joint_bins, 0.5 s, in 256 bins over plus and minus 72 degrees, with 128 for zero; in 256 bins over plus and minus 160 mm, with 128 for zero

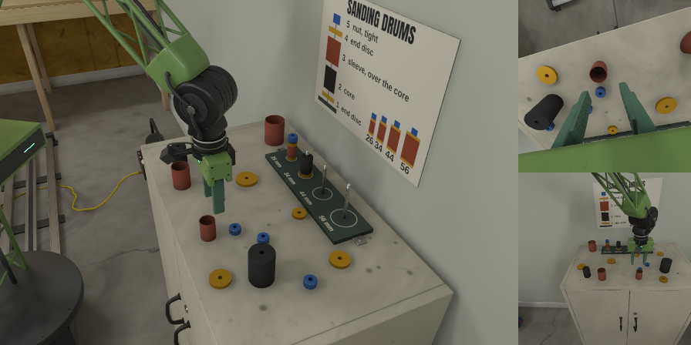R joints 11 37 100 0 44 -45, 846 -158 84, 0 0 -100, -55 83 0, 48. Torso joints 618. Base. Camera 1049 -810 656, -13 80 -59, 98 17 1

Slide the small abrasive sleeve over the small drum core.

130 128 131 128 125 126 117 128 128 128 128
